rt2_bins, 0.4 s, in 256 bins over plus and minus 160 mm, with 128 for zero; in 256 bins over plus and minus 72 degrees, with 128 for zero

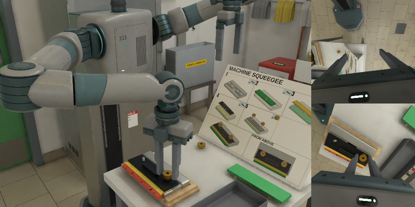R 557 -298 65, 0 0 -100, 98 19 0, 38. L 452 204 296, 0 0 -100, 0 100 0, 128. Base. Camera 1005 -836 579, -62 68 -39, 75 67 -2

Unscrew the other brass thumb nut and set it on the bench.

0 128 128 128 128 128 46 179 128 128 128 128 128 128 0 128 128 128
